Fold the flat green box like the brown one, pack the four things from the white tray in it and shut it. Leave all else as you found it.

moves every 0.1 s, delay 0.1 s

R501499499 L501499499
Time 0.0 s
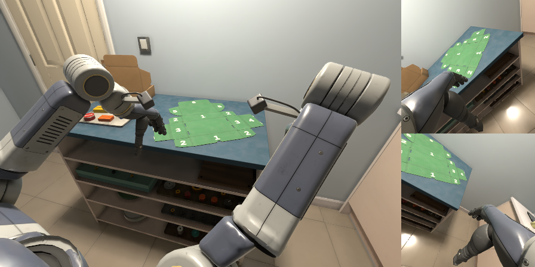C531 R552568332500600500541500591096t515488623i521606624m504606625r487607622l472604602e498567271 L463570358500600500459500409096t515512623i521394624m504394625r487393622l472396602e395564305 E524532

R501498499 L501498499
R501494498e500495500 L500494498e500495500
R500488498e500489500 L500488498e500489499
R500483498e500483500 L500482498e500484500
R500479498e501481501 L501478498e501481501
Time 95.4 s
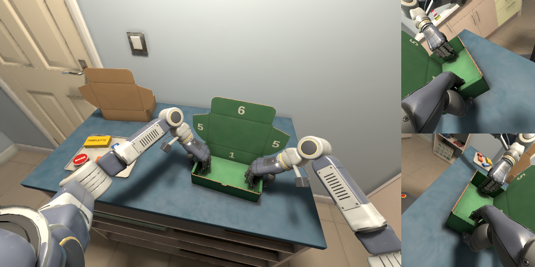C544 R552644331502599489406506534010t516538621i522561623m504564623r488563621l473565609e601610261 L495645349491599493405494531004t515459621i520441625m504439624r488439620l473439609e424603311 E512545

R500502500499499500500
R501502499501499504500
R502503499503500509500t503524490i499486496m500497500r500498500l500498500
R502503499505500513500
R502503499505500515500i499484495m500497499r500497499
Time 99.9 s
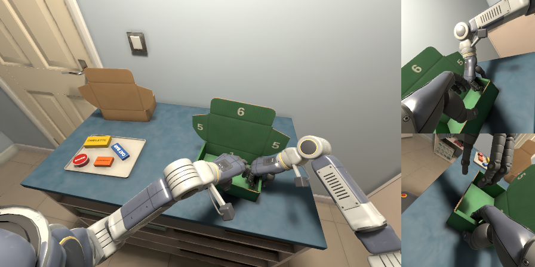C544 R552644330503599489406506534004t516540622i521559624m504560623r487560620l473561609e601610261 L530621320523595520428531438049t515485624i521421625m504421625r488421621l473419609e438628284 E512545

L530508487500485500500
L524512492501490500500
L516514497501494500500
L508509499500497499500
L502503500
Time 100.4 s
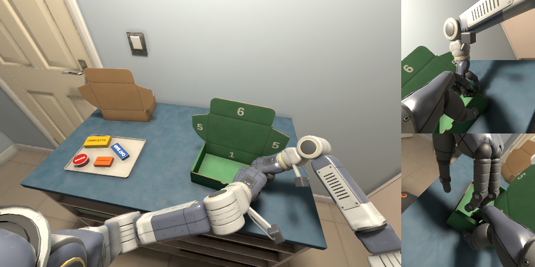C544 R552644330503599489406506534004t516541622i521559624m504561623r487560620l473561609e601610261 L541627316519595524440531426049t515485624i521421625m504421625r488421621l473419609e448628287 E512545

hold
hold
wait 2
L499499500
hold
hold
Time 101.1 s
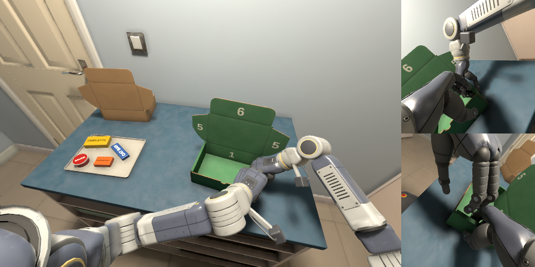C544 R552644330503599489406506534004t516541622i521559624m504561623r487560620l473561609e601610261 L541626316520595524440531427049t515485624i521421625m504421625r488421621l473419609e448628287 E512545

hold
L499504501e497500501
L498510503500501500500
L497514503
R500511499 L497517502
R500512499 L496519501
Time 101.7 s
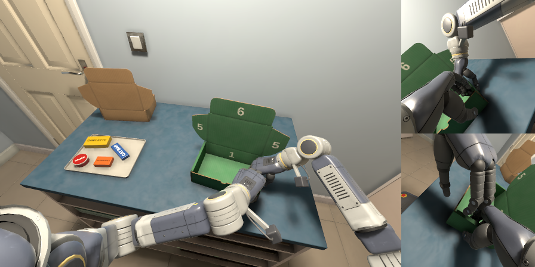C544 R552644330503599489406506534004t516541622i521559624m504561623r487560620l473561609e601610261 L541630317521595525439532427049t515485624i521421625m504421625r488421621l473419609e445629283 E512545

L496523501
R500513500 L498523503
L499523505i499507501
Li499508502
Li499510502
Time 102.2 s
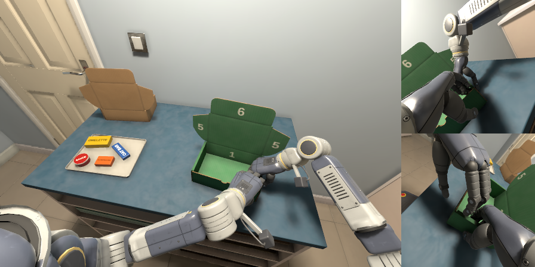C544 R553644332503599489406506534004t515541622i520559624m504561623r487561621l473561609e602610262 L540632317525593528440538429052t515485624i522415624m504421625r488421621l473419609e443632277 E512545

Li499511502
Li499511501
Li499512500
Li499513500
R501502503500500500500
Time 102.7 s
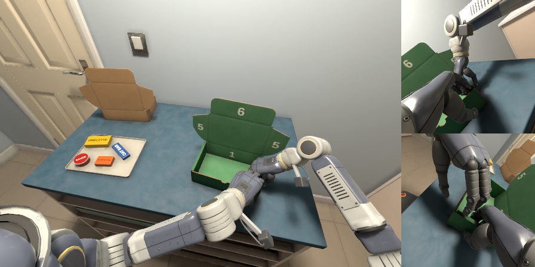C544 R553644331503599489406506534004t515541622i520559625m504561623r487561621l473561609e601610262 L540631317526592528441538429051t515485624i521417626m504421625r488421621l473419609e443632276 E512545

Li499514500
hold
Li499514499
R501502503 Li498515499
hold
Rt503522489i500484494m500497499r501497499l500499500 Li499516499
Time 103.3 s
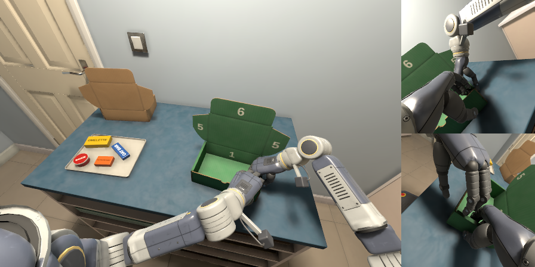C544 R553644331503599490406506534004t516542622i521560625m504562623r487562621l473562609e601610262 L540631317526592528441538429050t515485624i520418626m504421625r488421621l473419609e443632276 E512545

R501502502
Li500517498
R500501502 Li500518498
hold
Li499519498
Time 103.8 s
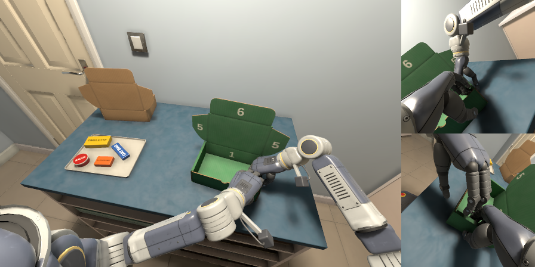C544 R552644331503599490406506534004t516542622i522560625m504562624r488562621l473561609e601610262 L540631318526592528441538429050t515485624i520418625m504421625r488421621l473419609e443632276 E512545

Li499519498
Rt502519491i498486494r500498499 L498522501t500504500i499516499m500497501r500497500l500497500
Rt501508497i499494498m500499499r500499500 L500513500t500512500i500507501m500488501r500488500l500492500
Rt500499500i500501500m500501500r500501500l500501500 L503501500t500517500i500501502m500483500r500484500l500487498
R500501502499500501500t500498500i501502500m500502500r500502500l500502500 L504490500i500497502r500487500
R499501501499500502500t500498500i501503500m500503500r500504500l500504500 L502480500497500504500i500492501l500493497
R498491499500500503500t500497500i500504500m500504500r500504500l500505500 L493477500499501502500i501489499m500496500r500494500
